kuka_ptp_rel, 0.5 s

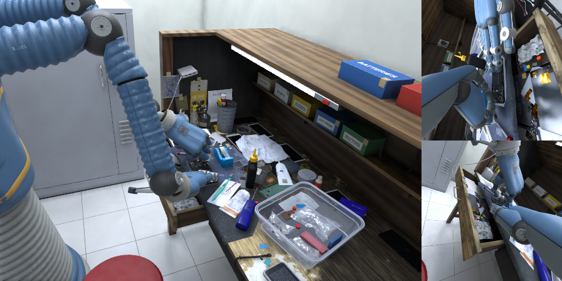R joints 104 -9 -27 96 -57 60 20, 699 -304 730, 19 -1 -98, 63 77 12, 47, tips 92 165 119, 47 232 152, 8 245 162, -30 231 155. L joints 108 -20 17 77 32 25 -83, 823 -60 783, 47 35 -81, -59 81 0, 0, tips 30 -58 176, 33 -93 179, 11 -70 120, -19 -65 106. Torso joints 276. Camera 415 -1060 1515, 36 78 -51, 92 -38 6

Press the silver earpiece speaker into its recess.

R: PTP_REL {A1 -0.08, A2 0.01, A3 0.01, A4 -0.05, A5 0.04, A6 -0.01, A7 -0.04}
R: GRIP(45.7)
L: PTP_REL {A1 -1.37, A2 2.02, A3 2.62, A4 -0.58, A5 1.66, A6 1.30, A7 -4.84}
